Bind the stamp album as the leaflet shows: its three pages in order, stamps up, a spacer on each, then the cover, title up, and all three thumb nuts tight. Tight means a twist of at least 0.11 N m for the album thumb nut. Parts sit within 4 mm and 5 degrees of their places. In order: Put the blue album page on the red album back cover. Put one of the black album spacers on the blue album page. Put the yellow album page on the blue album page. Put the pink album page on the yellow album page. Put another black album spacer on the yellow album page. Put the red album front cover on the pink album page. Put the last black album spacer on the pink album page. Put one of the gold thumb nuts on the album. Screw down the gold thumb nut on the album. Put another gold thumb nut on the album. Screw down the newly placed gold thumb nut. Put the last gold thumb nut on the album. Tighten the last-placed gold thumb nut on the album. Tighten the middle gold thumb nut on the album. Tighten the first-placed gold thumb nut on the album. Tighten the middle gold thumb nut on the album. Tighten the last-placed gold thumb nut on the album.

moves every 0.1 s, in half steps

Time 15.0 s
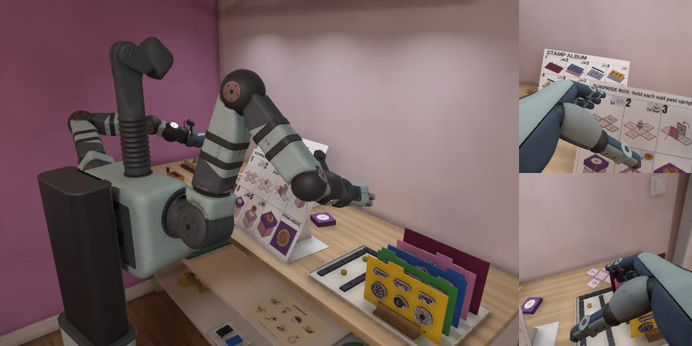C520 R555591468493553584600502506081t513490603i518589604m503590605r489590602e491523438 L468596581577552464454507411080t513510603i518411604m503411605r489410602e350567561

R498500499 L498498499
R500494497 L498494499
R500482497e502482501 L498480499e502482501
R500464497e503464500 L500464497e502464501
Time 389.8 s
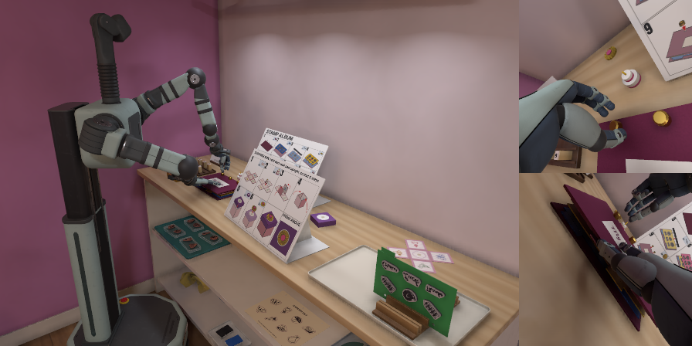C520 R434669651513598515564480574041t558574573i529623578m505632582r480625578e435604559 L456652693499600500472500404029t513481604i520440606m505440605r492466556e431538660

Ri500499500 L484500519502404499500
Ri500499500 L488500514502402499500
Ri500499500 L492498509500402500500
Ri501500499 L495500504500406500500
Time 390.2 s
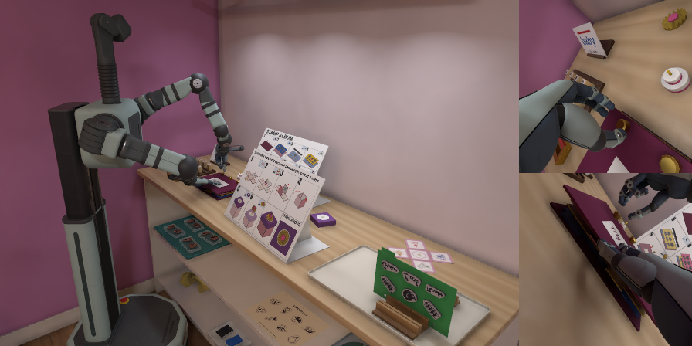C520 R434669651513598515564480574041t558574573i529622579m505632582r480625578e435604559 L455652695500600501533501406029t513481604i520440606m505440605r492466556e433544661

Ri501500498m500491511 L496504501500414500500
Ri501501497 L497508500500424500500
Ri500501496 L497512500498436501500
Ri500502495 L497516500498462501500
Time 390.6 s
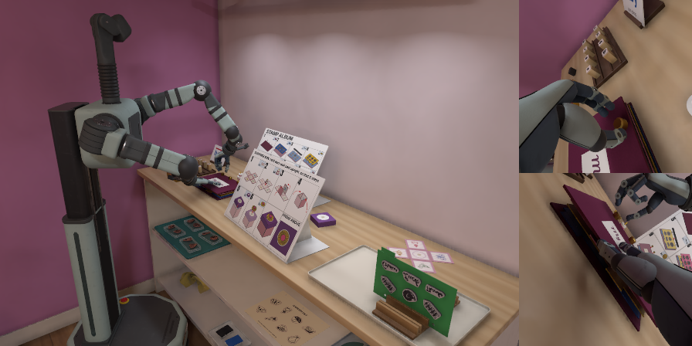C520 R434669651513598515565480574041t558574573i529623578m505632582r480625578e435604559 L454655696499600500581501441029t513481604i520440606m505440605r492466556e436552666

Ri500501498 L497518500
Ri500500501 L499516498
Rm500491510 L499514498
L499508498
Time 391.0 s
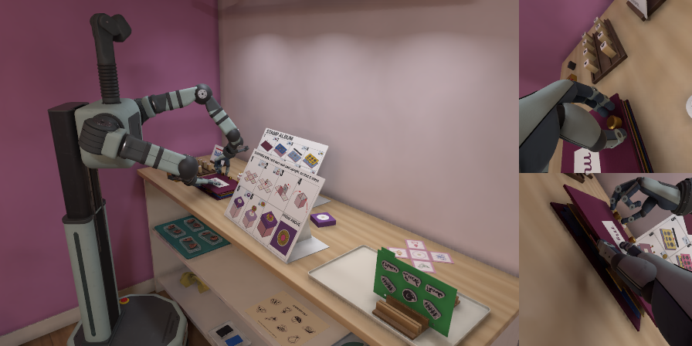C520 R434669651514598515564480574041t558574573i529623577m505632582r480625578e435604559 L454658696499600500582501443029t513481604i520440606m505440605r492466556e436556667

hold
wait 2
L498498497
Rm499490510 L495498496
hold
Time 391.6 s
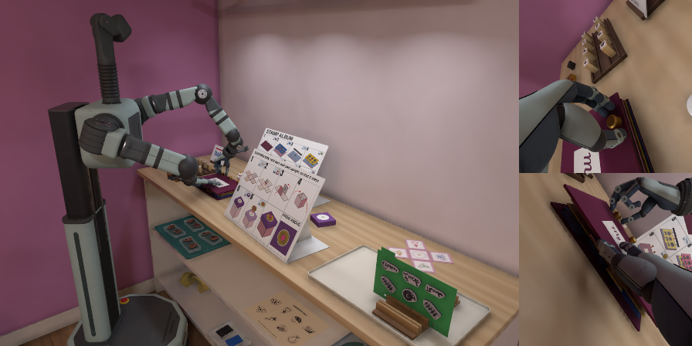C520 R434669651513598515564480574041t558574573i529623578m505632582r480625578e435604559 L454658696499600500582501442029t513481604i520440606m505440605r492466556e436556667

hold
hold
Lt501494500i498505500m499505500
Ri500500501m500491511 Lt500492501i499504501m498504501
Lt500492501i499504501m499504501
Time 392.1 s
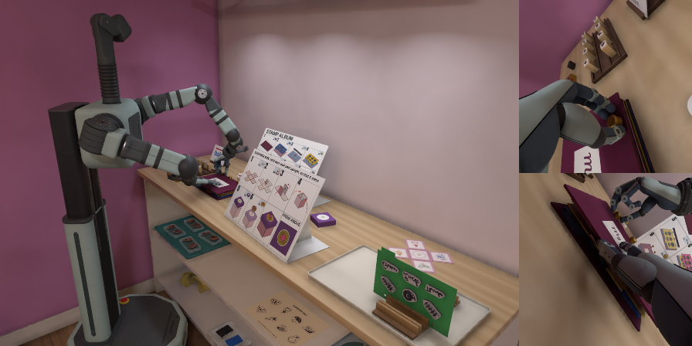C520 R434669651513598515564480574041t558574573i529623577m505632581r480625578e435604559 L454658696499600500582501442020t513476605i518443606m503443606r492466556e436556667

Lt501490500i500504500m499504501
L499500498t501487498i499506499m500505500
Lt501484496i499506499m500506499
Lt501483495i500504499
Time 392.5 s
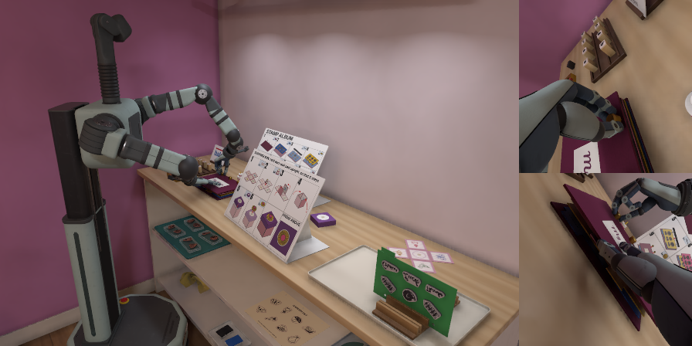C520 R434669651513598515564480574041t558574573i529623578m505632582r480625578e435604559 L454658695499600500582501442010t513470605i518447606m503447606r492466556e436556667

Ri499499501m499490511 Lt500483495i500507499m500507499
Li500507498m501507498
Ri499499501 Lt499483494m501506498
Rm499490511 Lt498483494
Lt497483494
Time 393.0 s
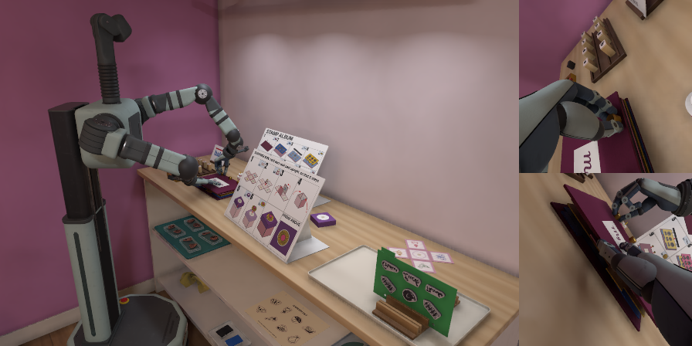C520 R434669651513598515564480574041t558574573i528623578m505632582r480625578e435604559 L454658695499600500582501442009t513470606i518449606m503448607r492466556e436556667

L496500501502504499500t497482494
L494500499502528499500
L494498499500556500500
Ri500499501 L493500498501578502500
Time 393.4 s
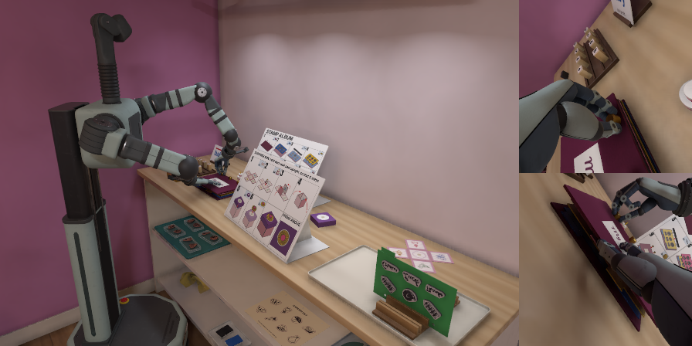C520 R434669651513598515564480574041t558574573i528623578m505632582r480625578e435604559 L454658695500600500569500427009t510470606i518449606m503448607r492466556e436553665

L493500498501588502500
L493500498501596502500
L492500499500600500500
Ri501500501 L492500499500600500500
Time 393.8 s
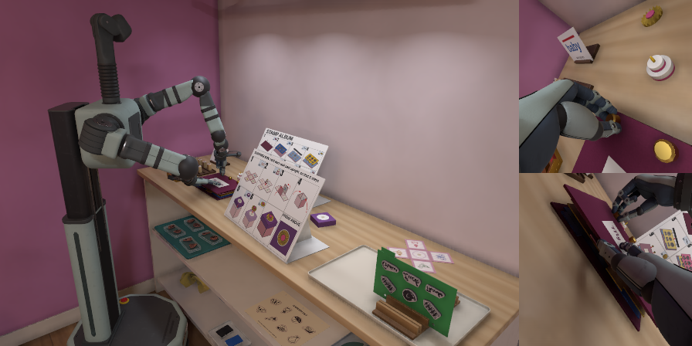C520 R434669651513598515564480574041t558574573i528622578m505632582r480625578e435604559 L454658694500600500509500400009t510470606i518449606m503447607r492466556e435546660

L492500499501596502500
L492500499501588502500
Ri500499501 L491500502500582500500
L492500503500576500500
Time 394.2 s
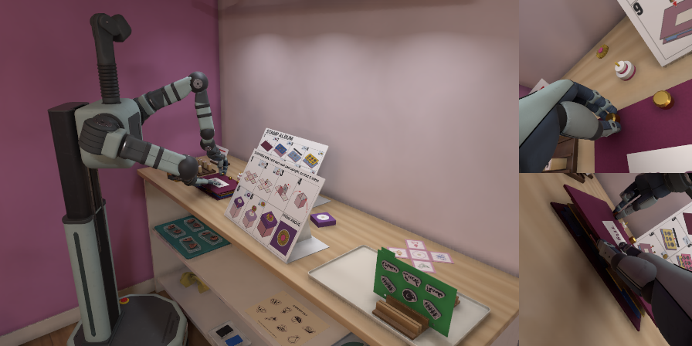C520 R434669651513598515564480574041t558574573i529623578m505632582r480625578e435604559 L453658694500600500447500415009t510469605i519448606m503447607r492466556e432542663

L492500503500572500500e483490553
L494502502501568502500t498495497
L494502502501566502500t497497498
L494502502500564500500t497497497
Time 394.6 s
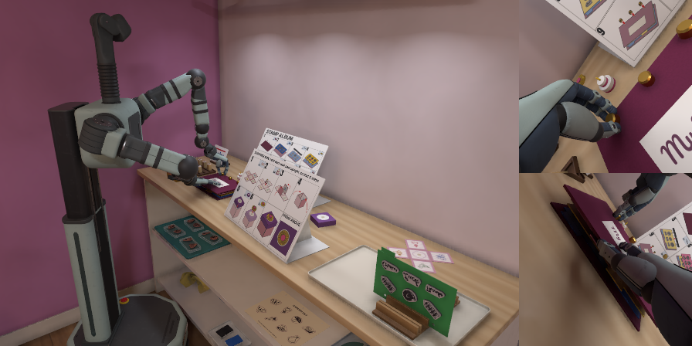C520 R434669651513598515564480574041t558574573i529623578m505632582r480625578e435603559 L453658694499600501413500451010t510470605i519448606m503447607r492466556e428540675

L494500502500564500500t498493496
L493500500500568500500t500488495
L494500502500572500500t501483494
L494500502498576501500
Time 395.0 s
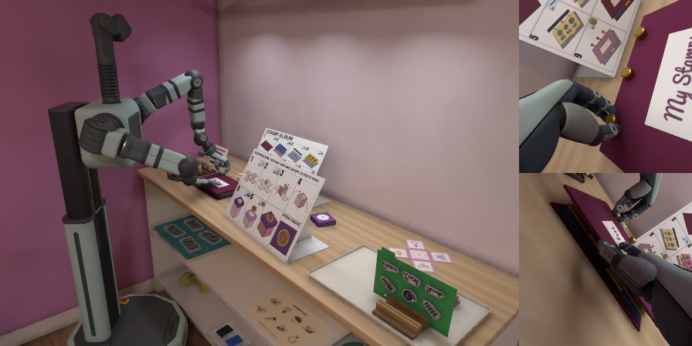C520 R434669651513598515564480574041t558574573i529623578m505632582r480625578e435603559 L453658695500600501400500496009t509470604i518449606m503448606r492466556e424543687

Ri499499501 L494500502500582500500
L497500502500588500500
L497500502500596500500i499507498
Ri500499502 L497500502500600500500
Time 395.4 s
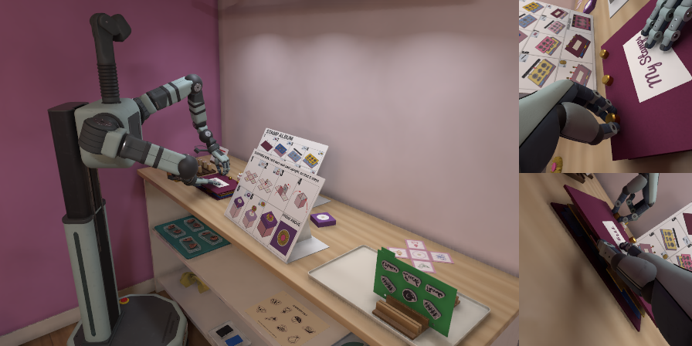C520 R434669651513598515564480574041t558574573i528622578m504632582r480625578e435603559 L452658695500600500417500556009t509469604i519448606m503447606r492466556e423549693

Ri500498502 L498498501501604502500
Ri500498503m500490511 L498498501501604502500
L498498501500606500500
Ri500498503 L500498500500606500500e509558506
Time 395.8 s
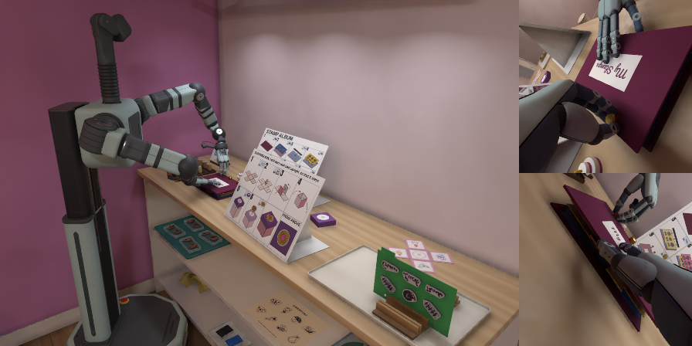C520 R434669651513598515564480574041t558574573i529622579m504632582r480625578e435603559 L453658696500600500479500598009t509470604i518448606m503447607r492466556e426559693

Rm500491511 L500498500501606502500
L499498498501604502500e509544496
Ri500498502 L499498498501602502500
Rm501491510 L499496498501596502500e522528473
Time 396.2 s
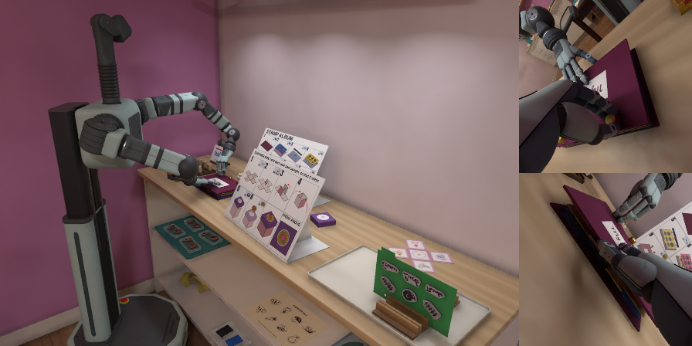C520 R434669651513598516564479574040t558574573i529622579m505632583r480625578e435604559 L453658696500600500552500585009t509470604i518449606m503447607r492466556e428569692

L499496496503592500500e529512453
Ri500499501e495504504 L499498496500582500500
Rm500491510 L496498495500566500500e529502445
L498496497500538500500
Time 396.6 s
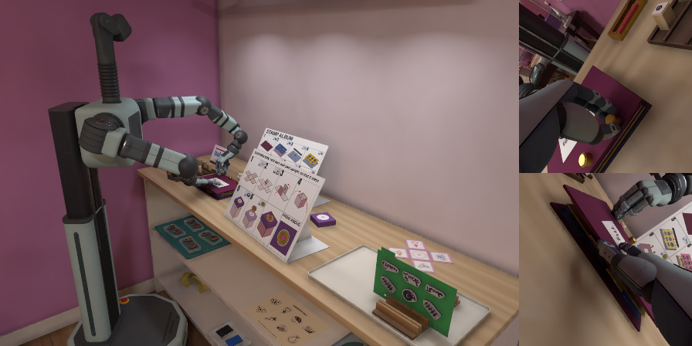C520 R434669651513598515564479574041t558574573i529622579m505632582r480625578e435604559 L454658696500600499589501546009t509470604i518449606m503448606r492466556e433571682

L498496497502514499500
L496496498502502499500m500505498
Ri499498502m499491510
Ri499498503 Lt500488496i499505499m500504499
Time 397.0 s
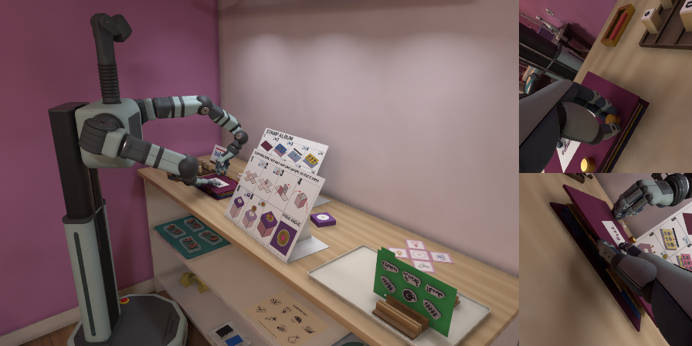C520 R434669651513598515564480574041t558573573i529622579m505632582r480625578e435604559 L454658696500600500594500535009t509470604i518449606m503447607r492466556e435570679

L496496498500498500500t500496499i500502500m501501500
Ri500497503 Lt500501500i500499500m501500500
Ri500497503 L495498496m500499500
L495498496500496500500i500499500
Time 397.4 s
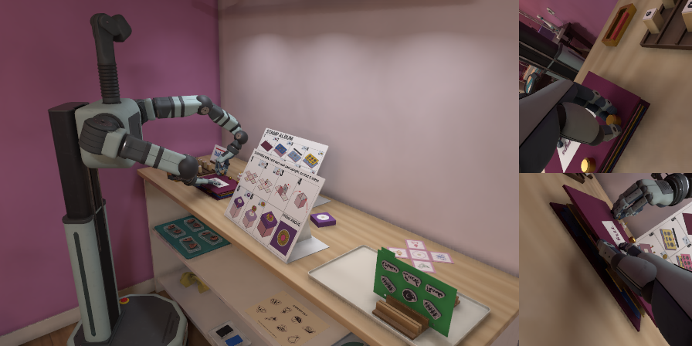C520 R434669651513598515564480574040t558573573i529621579m505632582r480625578e435603559 L453658696499600500593501536013t509473605i518447606m503446607r492466556e434570679

Ri499497504 L495498496500478500500t500500499i500499500m500499500
L496498498500454500500t500502500i500497500m500497500
L496498498502436499500t501506499i500494499m500494499
Ri499496505m499492509 L496498498502426499500t503509499i501493499m501492498
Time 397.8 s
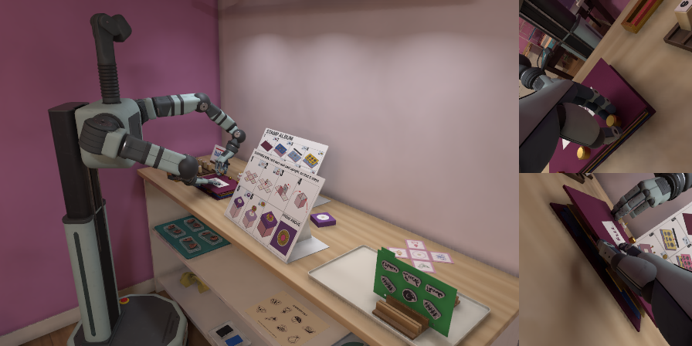C520 R434669651513598515564480574040t558573573i528621580m505632582r480625578e435603559 L453658696499600501575500566021t510477604i518443606m503442606r492466556e431568686

Rt500501500 L496498495499418498500t503507500m502496499
L499498496499412498500t502503501i501498500
L498500497500412500500m501501500
Rt501500500 L498500497500412500500
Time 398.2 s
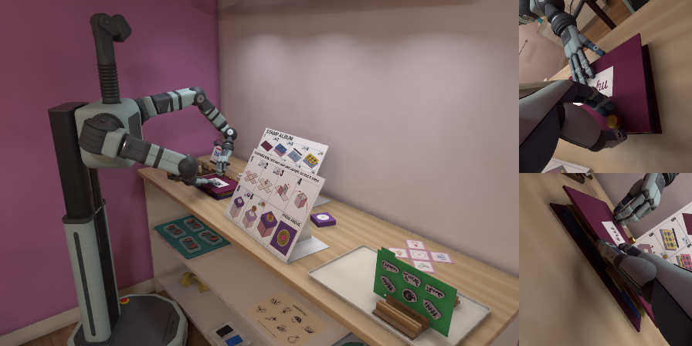C520 R434669651513598516564479574040t558574573i528621580m504631583r480625578e435603559 L453658695499600500521500598029t512482605i520440605m505440606r492466556e425562695

Ri500496504 L498498497500416500500
L498498497499422498500
Rm500493508 L499498498502432499500e471468522
Rt499500500 L499498498502444499500
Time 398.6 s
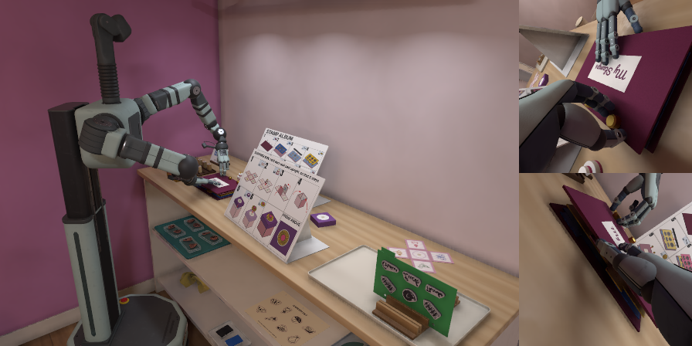C520 R434669651513598516564479574040t559573573i528621580m505631583r480625578e435603559 L453658695499600501467499594029t512481605i520440605m505440605r492466556e419554699

Ri500496505 L499498496500466500500
hold
hold
hold
Rm500494508 Lt501490500i499504500m498504501
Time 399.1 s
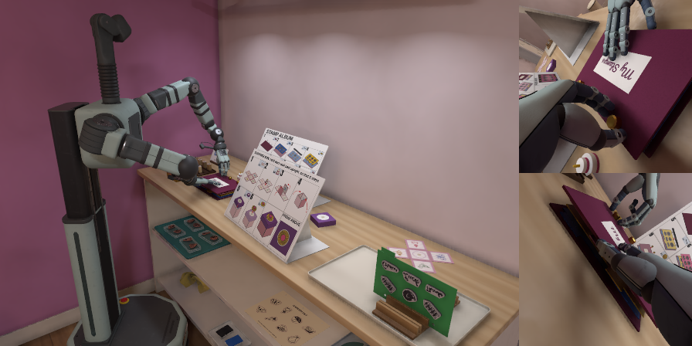C520 R434669651513598516564480574041t558573573i529621580m505631583r480625578e435604559 L453658695499600500458500591029t512481605i520440605m505440605r492466556e417552700

L497498500
Lt501489500i499504501m498504501
Lt501490499i499504501m500506500
Lt501485497i499504500m500506499
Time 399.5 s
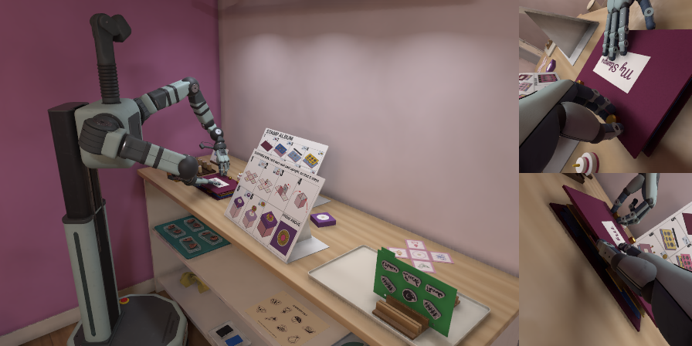C520 R434669651513598516565480574041t558573573i529621580m505632582r480625578e435604559 L452658695499600500458499591015t513472606i518445606m503445607r492466556e417552700

Rm500494507 Lt501483495i499506499m500506499
Lt501483495m500507498
Lt500483495i500507499
hold
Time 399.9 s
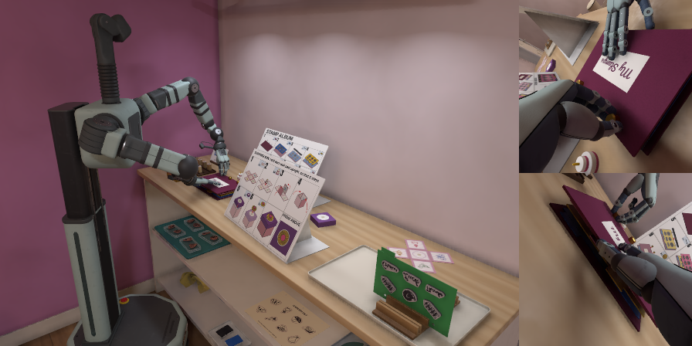C520 R434669651513598516565479574041t558573573i529621580m505632582r480625578e435604559 L452658695499600500458499591010t513470606i518448606m503447607r492466556e417552700

Lt499484495
Ri500496504 Lt498485495i499505499
Lt498486495
L502500496500504500500
Rm500494507 L502500496500526500500
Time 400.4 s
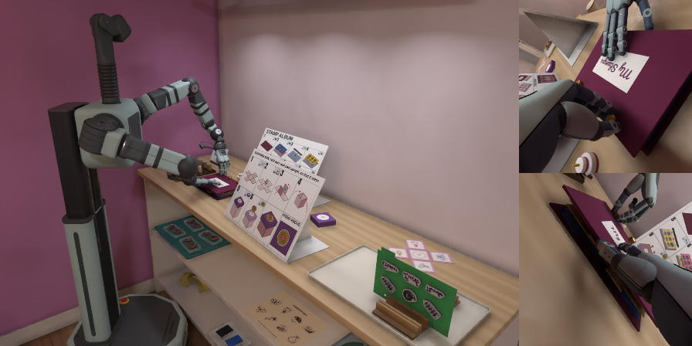C520 R434669651513598515565480574041t558573573i529621580m505632582r480625578e435604559 L452658695499600500460499592009t512470606i518449607m503448607r492466556e417552700

Ri500496505 L503498498499552498500
Rm500494506 L503498498499572498500
L503498498500580500500
L505498496502578499500
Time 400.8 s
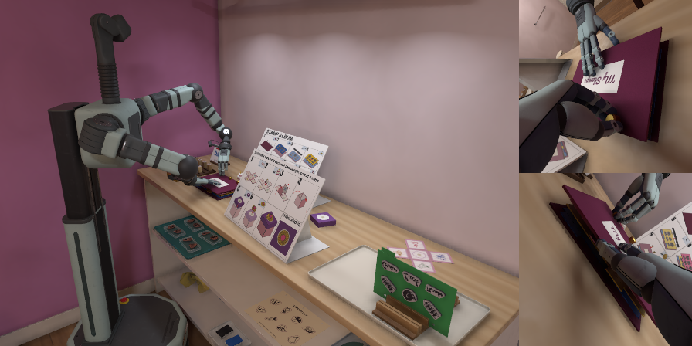C520 R434669651513598515565480574041t558573573i529622580m505632582r480625578e435604559 L453658696499600500510500600009t513470606i518448607m503448607r492466556e422558697

L504498495500568500500
Rm499495507 L502498496500542500500
Rt499501500
hold
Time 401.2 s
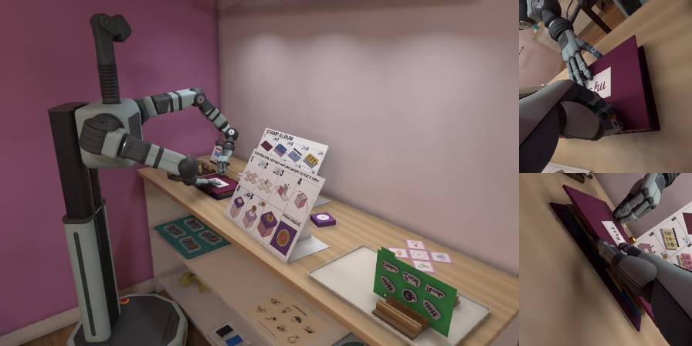C520 R434669651513598515565480574041t558574573i529622580m505632582r480625578e435604559 L453658696499600501534500594009t514470606i517448607m502448607r492466556e425563695

hold
Lt495493497
Lt495489495
Lt494487493
Ri499496505 L500498497499506498500t494483492
L502498496499528498500t494479490
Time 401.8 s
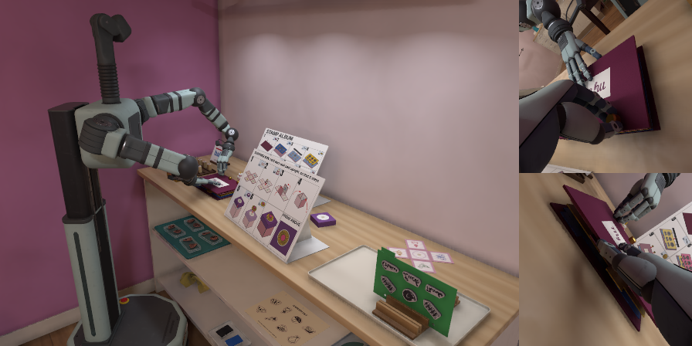C520 R434669651513598515564480574041t558574573i528622579m505632582r480625578e435604559 L453658696499600500537500593009t513470604i517448607m502448607r492466556e425563695

L502498496500552500500t495475489
Rm500494507 L502498493502572499500
L502498493502582499500
Ri500496504 L500498493500578500500
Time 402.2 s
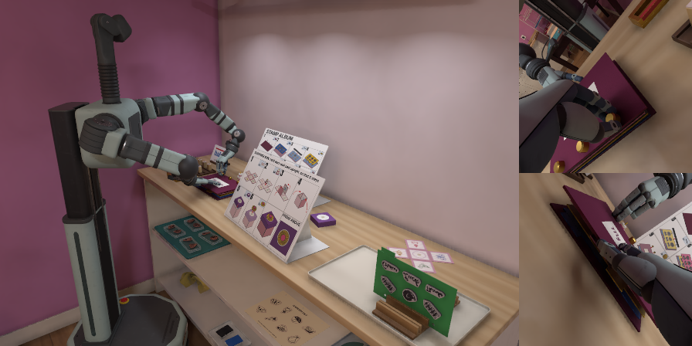C520 R434669651513598516564480574040t558574573i528622580m504632582r480625578e435604559 L454658696499600500577500563009t512468604i517446607m502448607r492466556e430568688

L500498493500568500500t493494498
Rt500500499i500497504 L500498493500542500500t493491498
Lt494487497
Lt499483494m501504498
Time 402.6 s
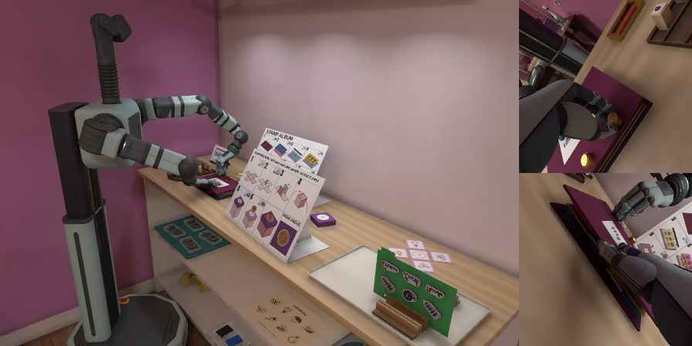C520 R434669651513598515564480574041t558574572i529622579m505632582r480625578e435604559 L454658695499600500590501543007t505468605i518446607m503450606r492466556e434570682

L497498500t504481493m500502499
Rt500500501i500497504 Lt504487496i499506499m500501500
Ri500497503 Lt503499500i500502499
Lt503507503i500500499m500499500
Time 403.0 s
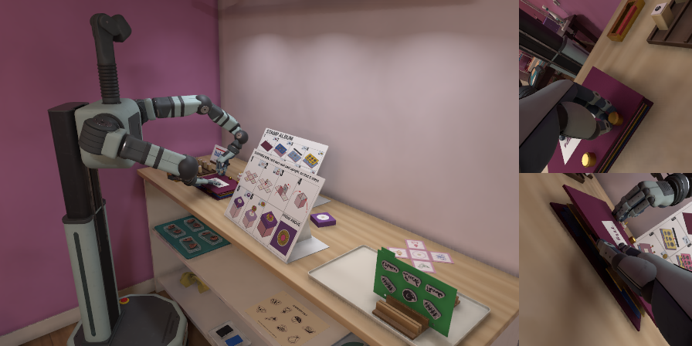C520 R434669651513598515564480574041t558573573i529622580m505632582r480625578e435604559 L454658695499600500591501543000t502461602i518446607m503450606r492466556e434570682

Lt503508503i500499500
Ri500499501 L497498500t503506502m500498500
L497490500500498500500i499499500
Ri500500501 L496482498500492500500t501504500i499498500m500496500
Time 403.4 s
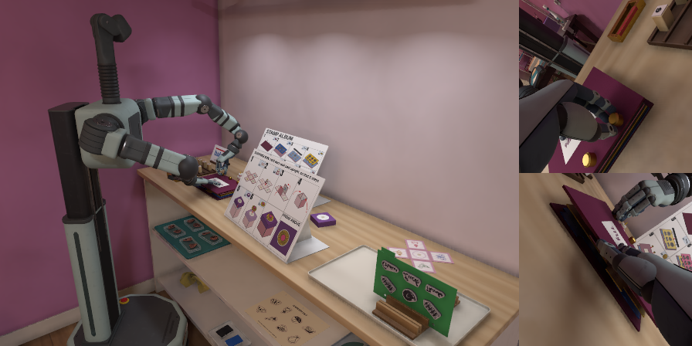C520 R434669651513598516564480574040t558574573i529621580m505632582r480625578e435604559 L454657695499600500590501544011t504469605i517444607m503448606r492466556e433569682

Ri500501500 L496476498500484500500t503508499i500496499m500493499
Ri500499501 L498476497500476500500t505510500i501495499m501491500
L501480492500466500500t506510500i502495499m502491500
Ri500499501 L508486484500460500500t505506500i502498499m502495500
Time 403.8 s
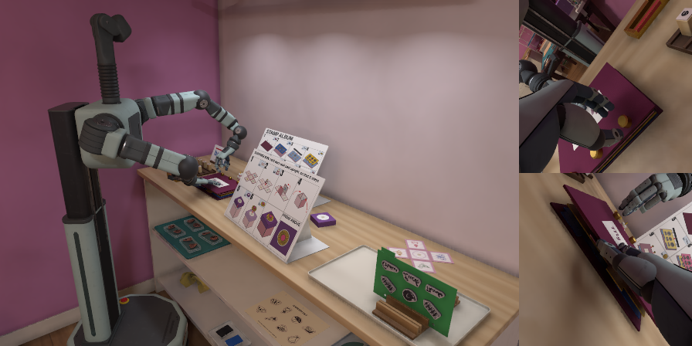C520 R434669651513598515564480574041t558574573i529622579m505632582r480625578e435604559 L454653695499600500579501561029t510480605i519439606m504438606r492466556e431565685

L515492474500454500500i501500499m501499499
Ri500500499 L521498464500450500500t502501500m501502499
L526500458502446499500i501501500
L526500455502444499500
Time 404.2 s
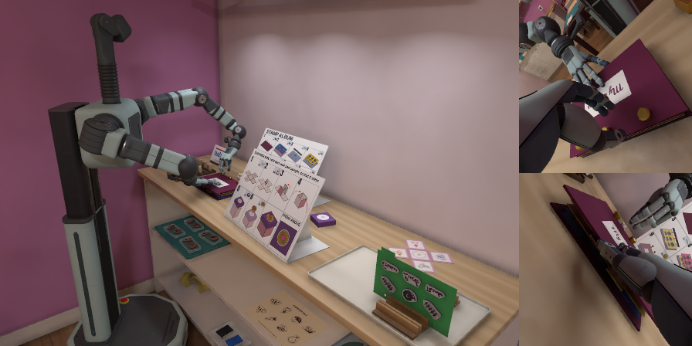C520 R434669651513598515564480574041t558574573i529622579m505632581r480625578e435604559 L459653687499600501552500586029t512482604i520440605m505439605r492466556e429562688

Ri501501498 L524498459499446498500m500501500
L520498467499448498500
L513500480499452498500
Ri500501498m499493508 L504502489500456500500
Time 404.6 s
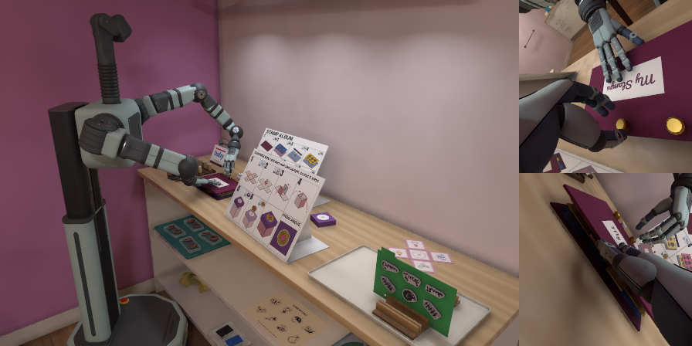C520 R434669651513598515564480574041t558574573i529622579m505632581r480625578e435604559 L463653682500600500521500598029t512482604i520440606m505440605r492466556e428557689

L499508496500464500500
Ri500501497 L498514497500470500500
Ri500501497 L498518497500480500500
Ri500501496 L499518498502488499500
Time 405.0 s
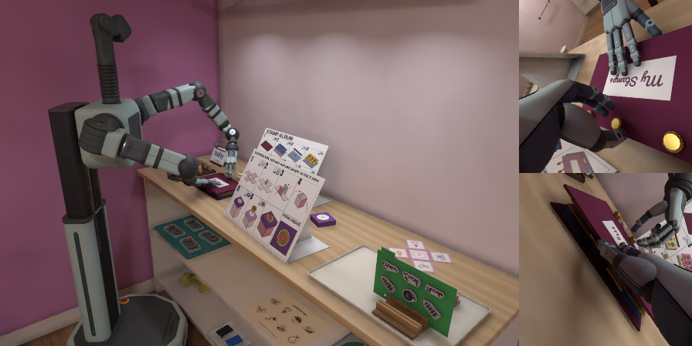C520 R434669651513598515564480574041t558574573i529623578m505632581r480625578e435604559 L463655681499600500499500600029t512482604i520440606m505440605r492466556e427556690

Ri500502496m500493509 L499516498
Ri501502495 L499512498500498500500
Ri501502495
Ri501502494r501500501
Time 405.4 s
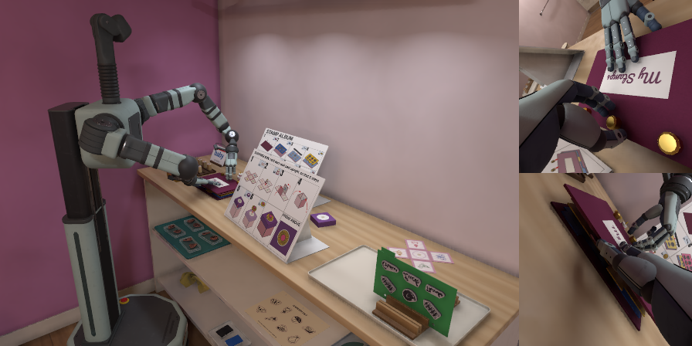C520 R434669651513598515564480574042t558574573i529624576m505633581r481624578e435604559 L463658681499600500496500600029t512482604i520440606m505440605r492466556e427558690

Ri500500499
Ri499499501m499492510
Ri499499502 Lt501493500i497505500m498505501
Ri500500499 Lt501491501i498504501m498504501
Ri500500499m499492509r500500499 Lt501491500i499504500m498504501
Lt501490499i500504500m500505500
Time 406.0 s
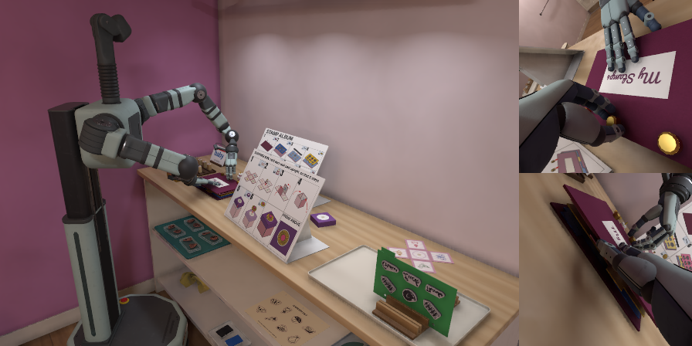C520 R434669651513598515564480574041t558574573i529622579m505632582r481624579e435604559 L463658681499600500496500600018t513474605i518444606m503444606r492466556e427558690

Lt501488498i500505500m500505500
Ri500501498r500501497 Lt500487497i499505500m500506499
Ri500501497 Lt500485496i499504499m500506499
Rt501500499r500502496 Lt500483495i499504499m500507498
Ri500501497r500502496 Lt499483494i500505498
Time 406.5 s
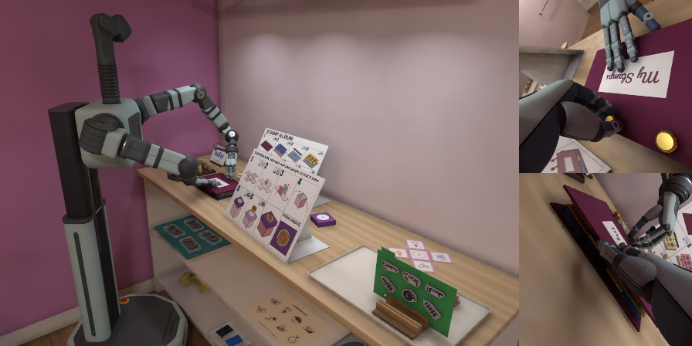C520 R434669651514598515564480574041t558574573i529622579m504632582r480624579e435604559 L463658682499600501496499600009t514469605i517449606m503447607r492466556e427558690

Rt500500499i500501497r500502496 Lt498483494i500507498
Rt499500500i500501496m500492509r500502495 Li500508498
Ri501501496r500502494 Lt497483494
Rr500503494
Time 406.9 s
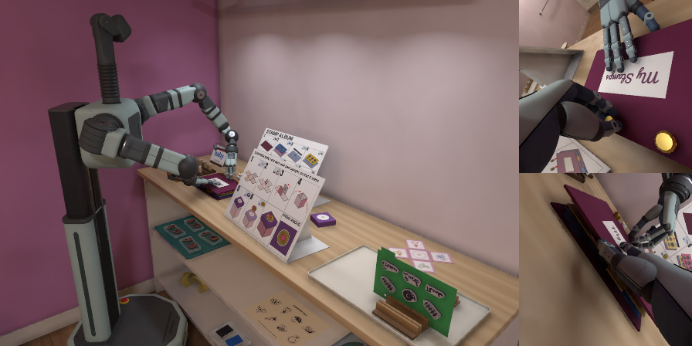C520 R434669651513598515564480574042t558574572i529623577m504632581r480625576e435604559 L463658682499600501496499600007t513469605i518452606m502447607r492466556e427558690

Ri500500498r501500500 Lt496494498i499500500
Ri500500501r500499503 Lt496490496i499499500
Ri500500503m501492510 L501498494499504498500t497486494i498499499
L500500497499526498500t497482492i499499499
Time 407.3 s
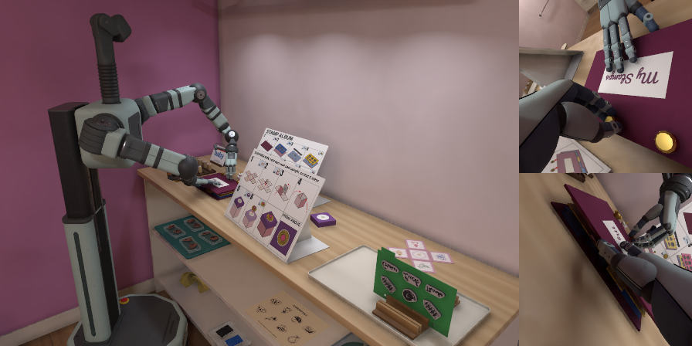C520 R434669651513598515564480574042t558574573i529624577m505633581r481625577e435604559 L463658682499600500499500600009t512470605i517450605m502447607r492466556e427558690

Rm501491510 L502498496500550500500t498480491i499500499
L502498496500570500500t498476489i501502499
L502498493500582500500
L501498494500588500500
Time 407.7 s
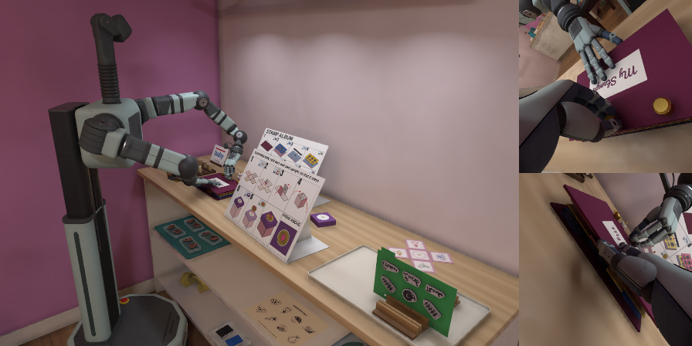C520 R434669651513598515565480574041t558573573i529623578m505632582r480625578e435604559 L464658682499600500548500588007t515467604i518449605m502447607r492466556e430566687

L501498494500588500500
Rt500501500m501491510 L501496494500578500500
L501496492500566500500e517524470
L500496490500540500500t489501500i500505500
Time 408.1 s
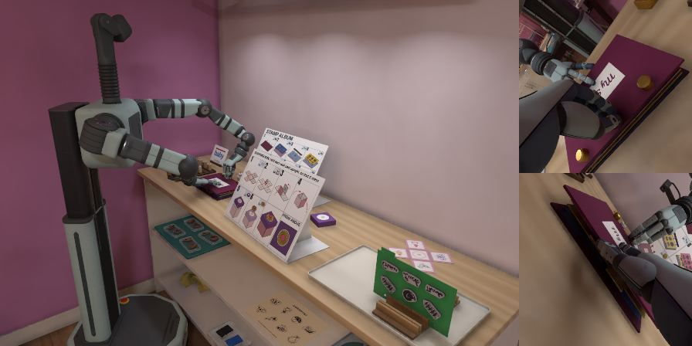C520 R434669651513598515565480573041t558574573i529623578m504632582r480625578e435604559 L464658682499600500585501553002t517463603i518450605m502446607r492466556e434573682

Ri499500499 L498498491t486504501i500506500
Rt497502499i499500499 L498498494t484506500i499506499
Rm501492510 Lt483502499i499503500
Ri500500498 Lt492497498i499501500m501505498
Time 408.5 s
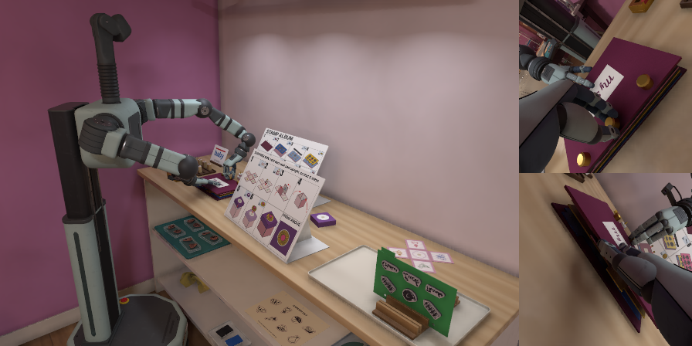C520 R434669651513598515565480574040t557575572i528622579m504632582r480625578e435603559 L464658682499600500586501551009t502473605i517453605m502448607r492466556e434574680

Rt500499500i500500497 Lt504496500i500501500m500501500
Rt501499500i501501496 Lt510498500i501500499m500499500
Ri501500497m502492509 Lt510498501i500499500m500499500
Ri500500501 L499496498t507499500m500499500
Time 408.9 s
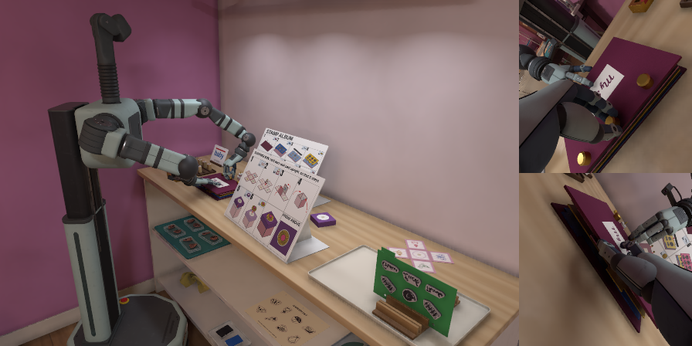C520 R434669651514598515565479573041t558574572i529623576m504631583r480625578e435603559 L464658682499600500586501551011t511473606i518452606m502447607r492466556e434574680

Ri500500502 L496488498500498500500t504499500i500499500m500499500
Rm502493507 L496482498500494500500t501502499i500498499m499497499
Rm502494507 L498476497502486499500t500507499i500493499m500494499
Rm502494506 L498476497502480499500t500509499i501490500m502492499
